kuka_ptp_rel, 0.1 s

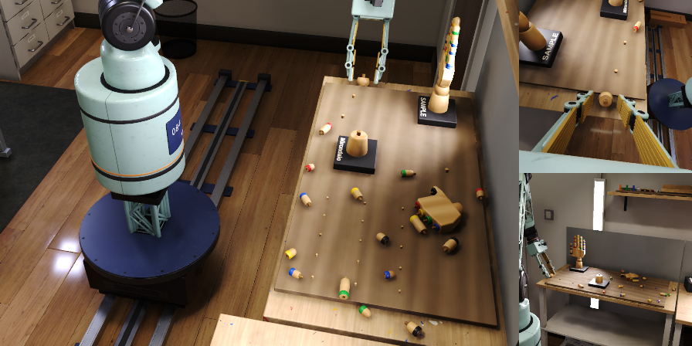R joints -28 39 109 -33 51 -36, 673 186 39, 0 -48 -88, -100 -1 0, 61. Torso joints 12. Base. Camera 690 -1370 917, -16 75 -64, 98 21 0

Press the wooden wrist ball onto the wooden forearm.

PTP_REL {A1 0.01, A2 0.05, A3 -0.05, A4 0.02, A5 0.02, A6 -0.04}
